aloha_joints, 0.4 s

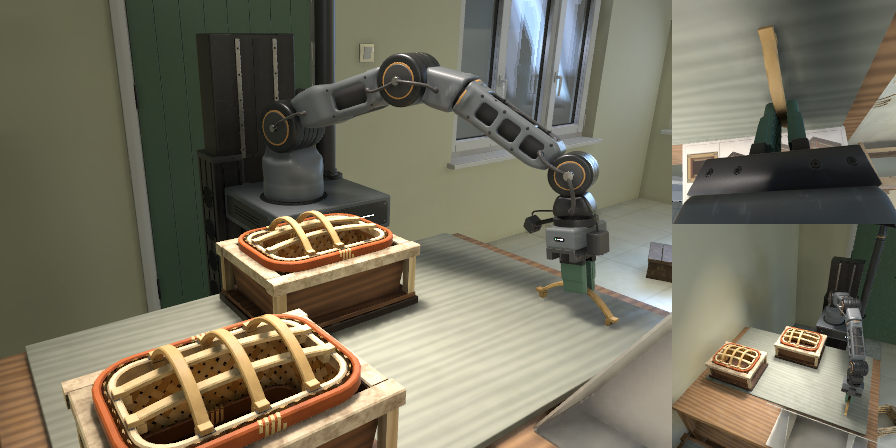R joints -20 63 57 -6 49 23, 666 208 62, 21 0 -98, -2 100 -1, 12. Torso joints 508. Base. Camera 1131 -598 455, -79 53 -32, 56 83 0
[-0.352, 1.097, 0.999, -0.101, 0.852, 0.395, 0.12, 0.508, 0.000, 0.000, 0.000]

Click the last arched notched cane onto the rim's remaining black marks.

[-0.347, 1.024, 1.059, -0.098, 0.863, 0.387, 0.00, 0.508, 0.000, 0.000, 0.000]
